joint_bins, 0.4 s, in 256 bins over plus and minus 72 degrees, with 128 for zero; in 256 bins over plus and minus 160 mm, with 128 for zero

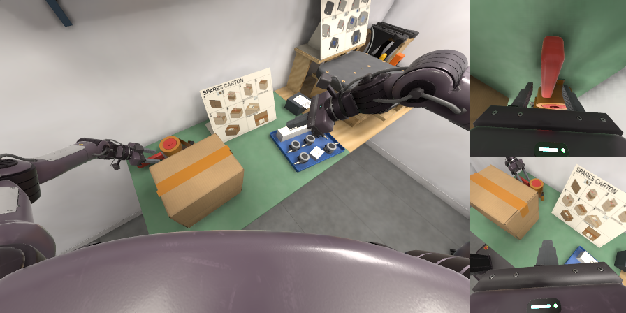R joints 101 77 -94 120 -55 16 66, 486 -183 1117, 31 57 -76, 94 -31 15, 0. L joints 63 55 -107 48 -21 44 47, 565 416 800, 34 -55 -76, 85 53 -1, 60. Torso joints 792. Base. Head 0 57. Camera 126 1 1489, 54 0 -84, 0 -100 0

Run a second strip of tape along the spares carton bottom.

128 128 128 128 128 128 128 0 123 122 129 121 131 129 129 139 128 128 128 128 128 128
